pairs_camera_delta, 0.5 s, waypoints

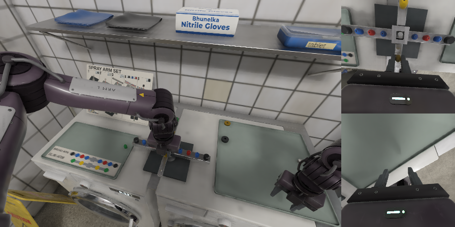R 400 307 549, 0 73 68, 70 49 -52, 55. L -19 161 625, 3 64 77, 96 19 -19, 15. Base. Camera 678, 0 -73 -68

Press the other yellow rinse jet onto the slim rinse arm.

R: position x=+0 y=+0 z=+0 | L: position x=+1 y=+6 z=+4 rotation rx=+0.6 ry=+0.6 rz=-0.7 grip=-15 | base forward=+0 left=+0 turn_left=+0.0
